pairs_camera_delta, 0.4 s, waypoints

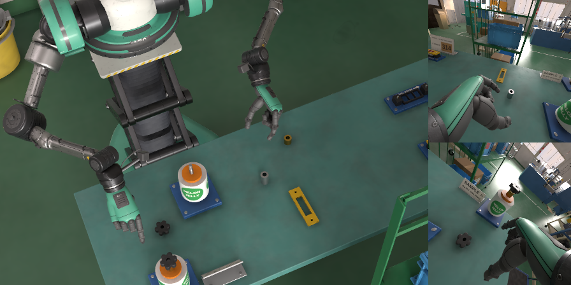R -222 225 1933, 6 56 82, 40 74 -54, 73, tips 15 -13 123, 16 106 123, 6 44 74, -10 40 66, -22 39 60. L 135 -36 2074, -34 89 30, -82 -44 37, 42, tips 15 -8 125, 15 -86 125, 6 -44 74, -10 -40 66, -22 -39 60. Base. Camera 1813, -7 -56 -82

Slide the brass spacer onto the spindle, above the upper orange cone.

R: position x=+0 y=+0 z=+0 grip=-1 thumb thumb_x=+0 thumb_y=+1 thumb_z=+1 index index_x=+0 index_y=+0 index_z=+0 middle middle_x=+0 middle_y=+0 middle_z=+0 ring ring_x=+0 ring_y=+0 ring_z=+0 little little_x=+0 little_y=-1 little_z=+1 | L: position x=+114 y=-48 z=+83 rotation rx=+0.2 ry=-6.6 rz=-11.1 grip=-1 thumb thumb_x=+0 thumb_y=+0 thumb_z=+0 index index_x=+0 index_y=+0 index_z=+0 middle middle_x=+0 middle_y=+0 middle_z=+0 ring ring_x=+0 ring_y=+0 ring_z=+0 little little_x=+0 little_y=+0 little_z=+0 | base forward=+0 left=+0 turn_left=+0.0
